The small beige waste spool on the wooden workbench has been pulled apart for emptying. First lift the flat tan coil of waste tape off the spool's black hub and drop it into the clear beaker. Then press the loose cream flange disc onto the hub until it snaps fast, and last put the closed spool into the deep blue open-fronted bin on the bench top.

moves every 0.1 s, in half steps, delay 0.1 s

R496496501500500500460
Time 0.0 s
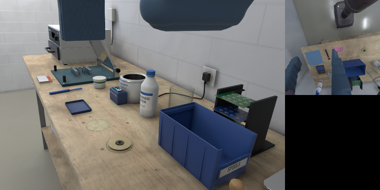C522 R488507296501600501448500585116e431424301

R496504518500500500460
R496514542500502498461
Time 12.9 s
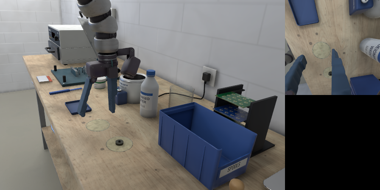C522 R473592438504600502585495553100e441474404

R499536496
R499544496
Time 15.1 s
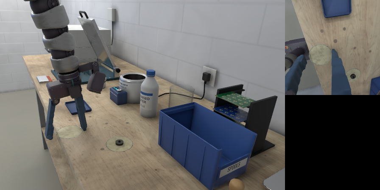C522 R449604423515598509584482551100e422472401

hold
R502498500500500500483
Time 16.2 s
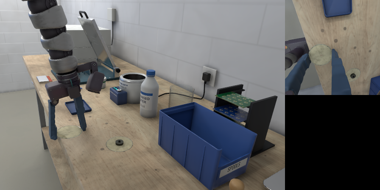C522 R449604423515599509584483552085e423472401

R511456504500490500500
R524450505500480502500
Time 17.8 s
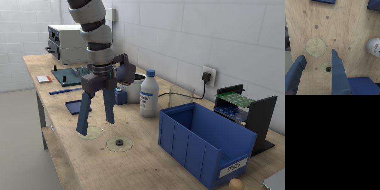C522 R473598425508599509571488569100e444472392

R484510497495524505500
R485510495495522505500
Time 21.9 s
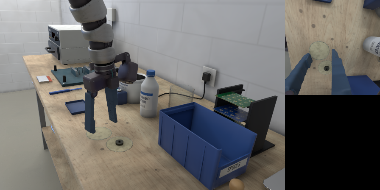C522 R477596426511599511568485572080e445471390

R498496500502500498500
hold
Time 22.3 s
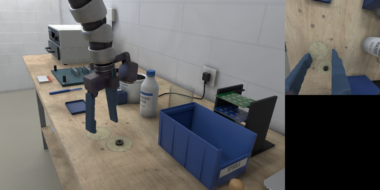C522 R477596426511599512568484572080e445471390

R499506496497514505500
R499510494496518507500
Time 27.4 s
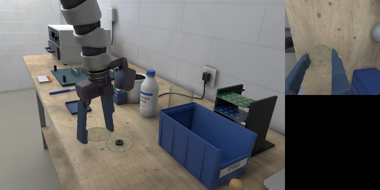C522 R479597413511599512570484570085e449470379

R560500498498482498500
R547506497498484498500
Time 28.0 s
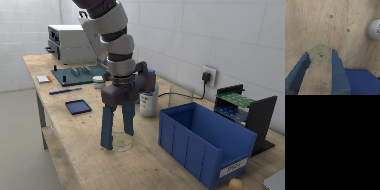C522 R492601412509599513562484577085e457477376

hold
hold
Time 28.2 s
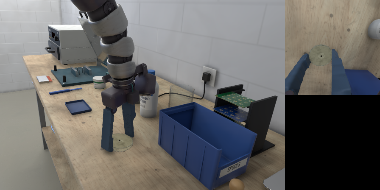C522 R492602412510599512562484577086e457478377

R500500500500500500513
hold
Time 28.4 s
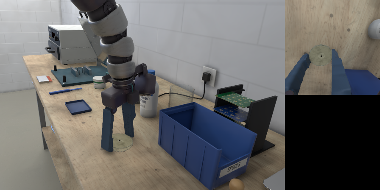C522 R492602412510599512562484577086e457478377

hold
hold
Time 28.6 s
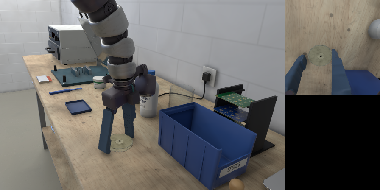C522 R492603412510599512562484577099e458479377

hold
hold
R498482500498500502500
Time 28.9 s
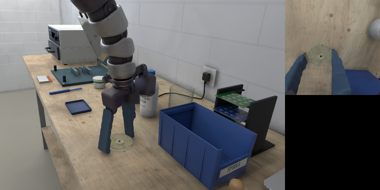C522 R492603412510599512562484577099e457479377

R497472495495500505500
R484478478490498508500
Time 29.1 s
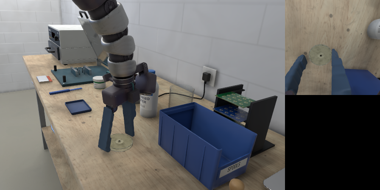C522 R492599412508599511562487577099e457477378

R471490462488498510500
R466496456488500510500
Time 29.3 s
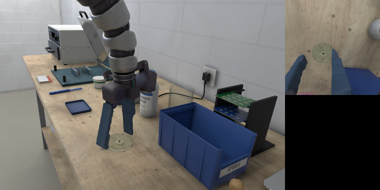C522 R490599408505600507561492578099e457475377

R467502459488500508500
R477508471491500506500
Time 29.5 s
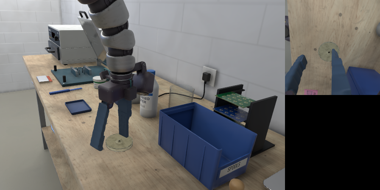C522 R486599403502600502562497579099e456475377

R489512485
R497514495
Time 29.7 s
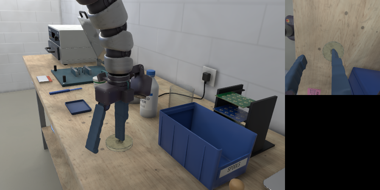C522 R485601402500600501562499579099e457476377

R498510498
R500508500
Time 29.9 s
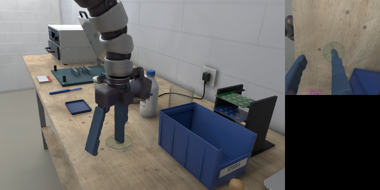C522 R485601402500600500562499579099e457477377

R500512500
hold
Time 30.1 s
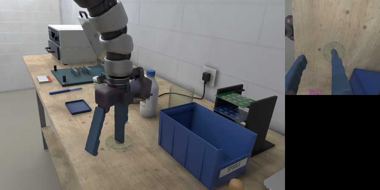C522 R485602402500600500562499579099e457477377

hold
hold
R503494505
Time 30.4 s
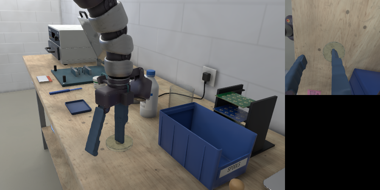C522 R485602402500600500562500579099e457477378

R510480512502500498500
R523480529507500495500
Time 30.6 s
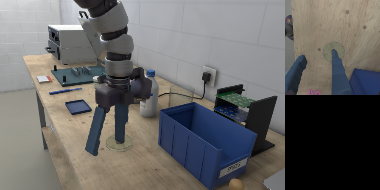C522 R486601403500600501562499579099e457476378

R532490543510500492500
R530504543510500492500
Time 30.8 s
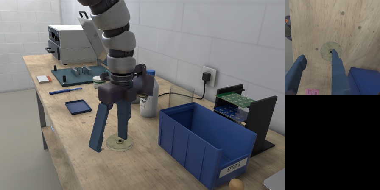C522 R489599406502600504562496578099e457477379

R526508534507500493500
R513512517505500495500
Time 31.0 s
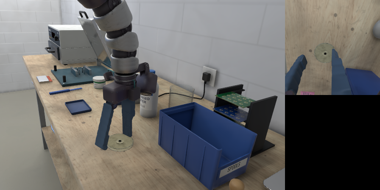C522 R492601411504600506562492578099e458479381

R501516504
R496510497
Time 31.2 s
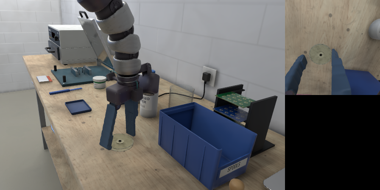C522 R493602412505600507562491578099e458480381

hold
R498498498
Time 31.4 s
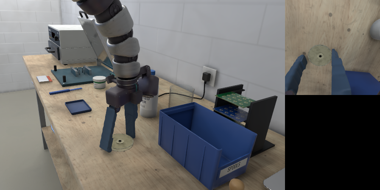C522 R493604412506600508562490578099e458481381

hold
R498498498500500500484
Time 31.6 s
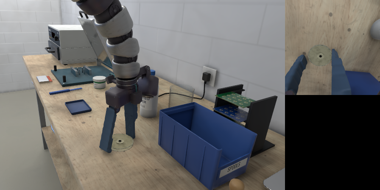C522 R493604412506599508562490578099e458481381

hold
hold
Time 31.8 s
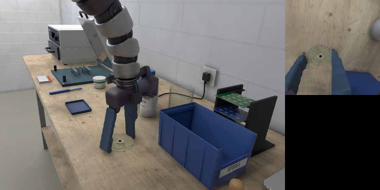C522 R493604412506600508562490578086e458481381

R498496500
hold
R498496500500500500495
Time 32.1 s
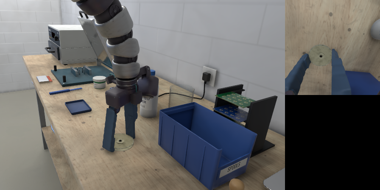C522 R493604412506600508562490578086e458481381

hold
hold
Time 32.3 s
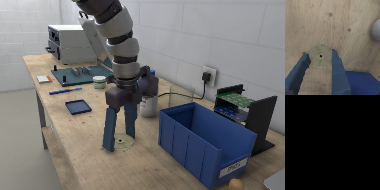C522 R493604412506600508562490578086e458481381

R498482498
R498464498500498500500
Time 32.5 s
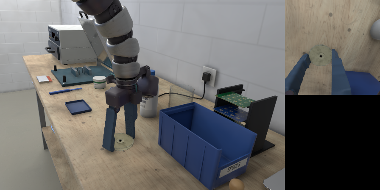C522 R493603412506599508562490578086e458480381

R498446498500490500500
R500434500500480498500
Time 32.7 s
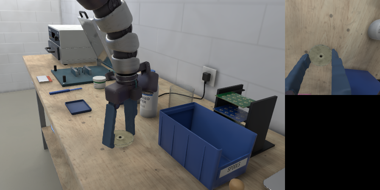C522 R493597412506599508559490580086e457476380

R502420502500472498500
R502414500498466498500
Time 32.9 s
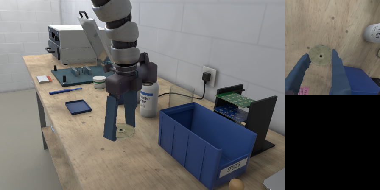C522 R493591412507599509553489584086e456473378

R500410500498464498500
R500410500498462498500
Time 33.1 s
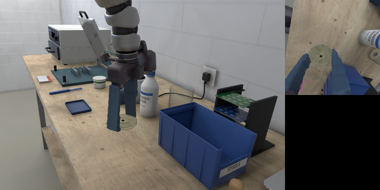C522 R493582412507599509541489591086e454467376

R504416499498462498500
R511426496498464498500
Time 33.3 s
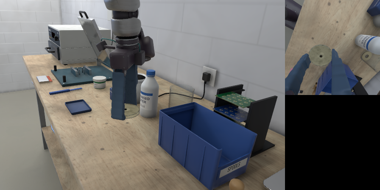C522 R493572412507599510527488596086e452461374

R526442493498464498500
R543458488499464496500
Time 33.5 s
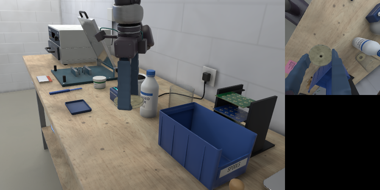C522 R496563411507599511510488599086e451456371

R560480484497464495500
R575494480499464494500
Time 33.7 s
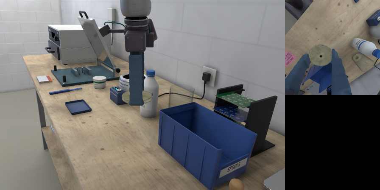C522 R501561410507599511499489599086e452456371

R582504478499464494500
R584506476497464493500
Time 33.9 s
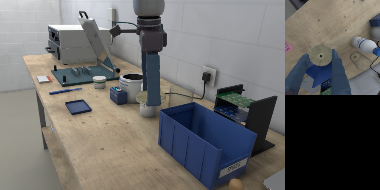C522 R512561407506599512482489598086e459462372

R584506476497464493500
R584506478499466494500
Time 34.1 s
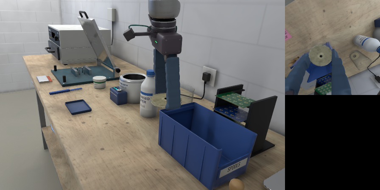C522 R519562405506599512471490595086e461465373

R578506479499468494500
R567506481499472494500
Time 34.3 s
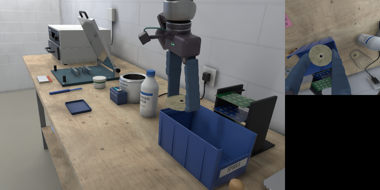C522 R528562403506599512459491591086e467472375

R550506486499478494500e544550493
R533504490501484496500e538532485
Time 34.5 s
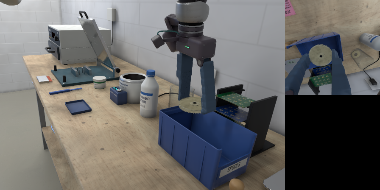C522 R535563401507599512449493586086e473480375

R517498495502492498500e526518485
hold
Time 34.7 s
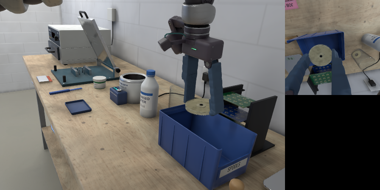C522 R539563400508599513445493583086e477484373

hold
hold
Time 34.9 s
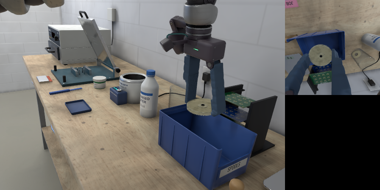C522 R539563400507599513445493583086e477483372

R498496500
hold
R498508500500502500500
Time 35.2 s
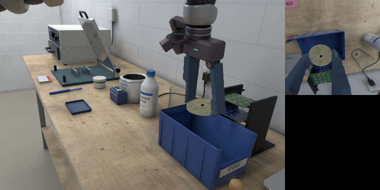C522 R539563400507599513445493583086e477483372

R496526501500506498500
R493546503
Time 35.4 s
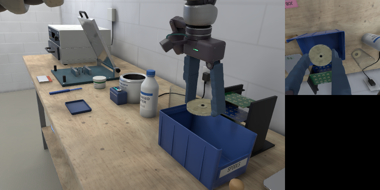C522 R539564400507599513445493583086e478484372

R492558500
R496568499
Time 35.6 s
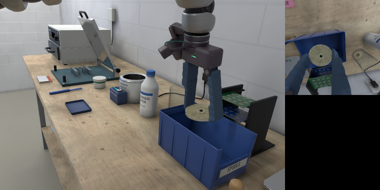C522 R538570401508599513447493585086e477484373

R496578497500502498500
R496580497
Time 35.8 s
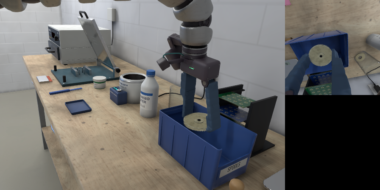C522 R538580401508599513447493585086e478490373

R498572500
R496564499
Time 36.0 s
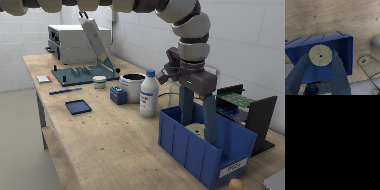C522 R538589401508599513448493585086e479495374

R496552497
R496534497
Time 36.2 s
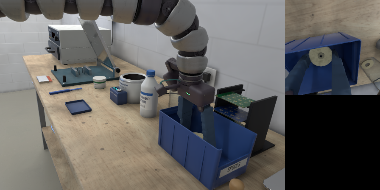C522 R538595401508599513448493585086e479497374

R496522499500500500500
R498510500
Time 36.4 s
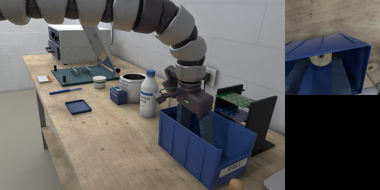C522 R538600401508599513448493585086e479500374

R500502500
hold
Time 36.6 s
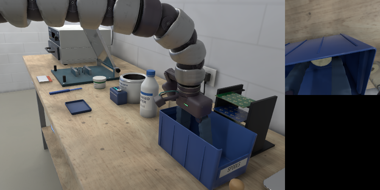C522 R538601401508599513448493585086e480501374

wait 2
R498496500500500500513
hold
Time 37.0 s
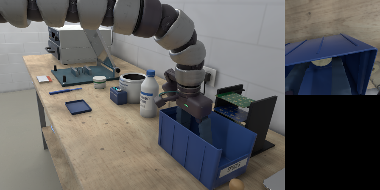C522 R538601401508599513448493585086e480501374

hold
hold
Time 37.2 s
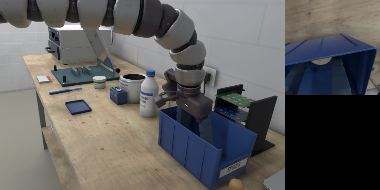C522 R538601401508599513448493585099e480501374

R498488500
R498472502e497492504
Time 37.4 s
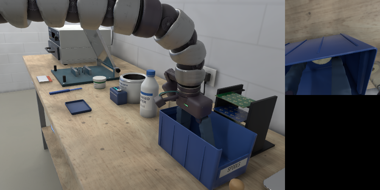C522 R538601401508599513448493585099e480501374

R496452501e493478503
R496432501e491468502
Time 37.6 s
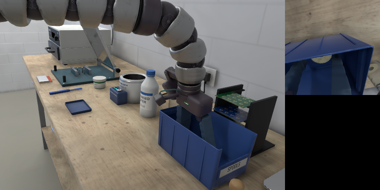C522 R538599401508599513448493585099e479500374

R498418502
R500410500
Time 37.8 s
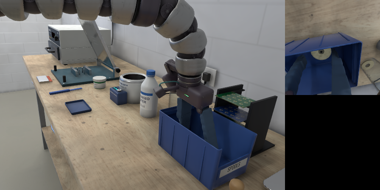C522 R538589401509599513448493585099e477492374

R498408500
R498406502
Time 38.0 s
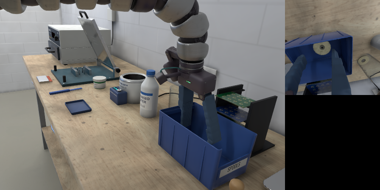C522 R538580401509599513448493585099e477486373

R500406500
R498412498
